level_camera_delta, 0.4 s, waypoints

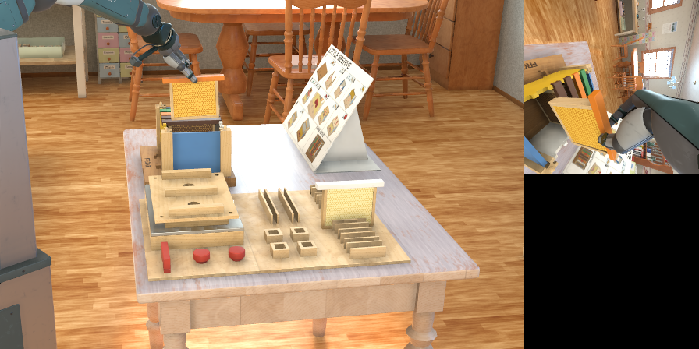R -167 526 1995, 63 77 11, -18 1 98, 6, tips 16 32 124, 16 62 125, 7 44 64. Base. Camera 804, 1 37 93, 100 -2 0

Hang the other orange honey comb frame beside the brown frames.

R500535500500500500494t501511496i502489496m500500500 B500500500
